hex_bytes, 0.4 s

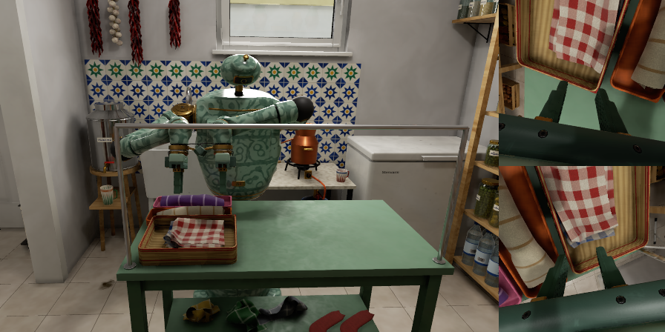R -236 439 1106, 0 94 -33, 4 -33 -94, 41. L -84 436 1111, 2 94 -33, -5 34 94, 40. Base. Camera 596, 0 30 95, 100 -2 0

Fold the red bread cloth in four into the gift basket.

8198286C28008008007D35BB7D86BF8138068087E7800800800
